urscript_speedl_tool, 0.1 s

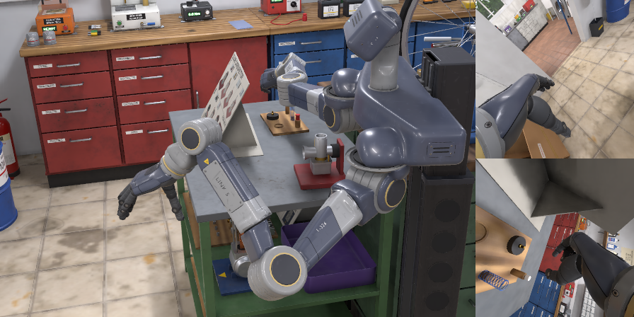R 110 782 2301, 23 65 72, -96 6 26, 18, tips 15 23 124, 15 70 125, 6 44 74, -10 40 66, -21 39 59. L -210 657 1157, -5 100 8, 98 7 -21, 96, tips 15 12 123, 21 -106 124, 4 -106 125, -13 -107 122, -28 -104 102. Base. Camera 900, -2 42 91, 100 4 0

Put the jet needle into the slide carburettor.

speedl(in_tool([-0.018, -0.115, 0.103, 0.11, -0.40, 0.32]), a=5) # right
rq_move(206) # right
set_thumb([0.000, 0.000, 0.000]) # right
set_index([0.000, 0.000, 0.000]) # right
set_middle([0.000, 0.000, 0.000]) # right
set_ring([0.000, 0.000, 0.000]) # right
set_little([0.000, 0.000, 0.000]) # right
speedl(in_tool([0.000, 0.000, 0.000, 0.00, 0.00, 0.00]), a=5) # left
rq_move(0) # left
set_thumb([0.000, 0.000, 0.000]) # left
set_index([0.000, 0.000, 0.000]) # left
set_middle([0.000, 0.000, 0.000]) # left
set_ring([0.000, 0.000, 0.000]) # left
set_little([0.000, 0.000, 0.000]) # left
set_base([0.000, 0.000, 0.00])
